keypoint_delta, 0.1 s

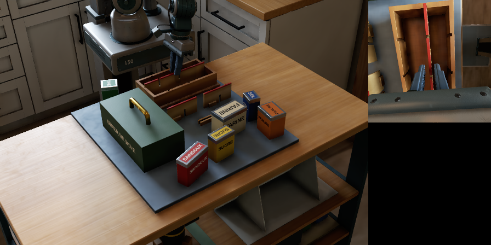R -59 926 1516, -16 98 -10, -55 0 83, 17. Base. Camera 1015, -2 60 80, 100 3 0

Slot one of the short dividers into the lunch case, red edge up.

R518468484509500497503501506 B500500500
